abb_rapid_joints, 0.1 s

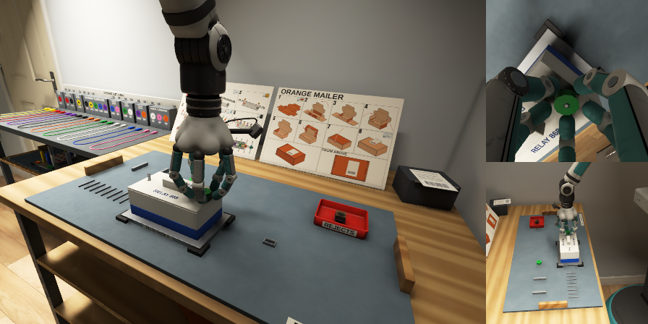R joints 11 35 111 0 34 -167, 544 -92 106, 0 0 -100, -91 41 0, 34, tips 0 -24 146, 24 -8 147, 15 20 146, -15 20 146, -24 -8 146. Torso joints 796. Base. Camera 166 -254 338, 90 21 -38, 25 -97 5
MoveAbsJ [10.8,34.7,111.1,-0.1,34.3,-166.6], vmax, fine, tool0;
g_MoveTo 33.5;
Set_thumb [0.0,-24.4,146.1];
Set_index [23.5,-7.8,146.7];
Set_middle [14.8,19.9,146.5];
Set_ring [-14.8,20.4,146.5];
Set_little [-23.6,-7.5,146.3];
Set_torso [796.1];
Set_base [0.0,0.0,0.0];

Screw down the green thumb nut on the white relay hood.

MoveAbsJ [10.8,34.6,111.3,-0.1,34.0,-166.1], vmax, fine, tool0;
g_MoveTo 31.8;
Set_thumb [0.0,-22.9,146.1];
Set_index [21.0,-7.3,146.7];
Set_middle [13.8,18.4,146.4];
Set_ring [-13.7,18.8,146.5];
Set_little [-22.0,-7.0,146.2];
Set_base [0.1,0.0,0.0];
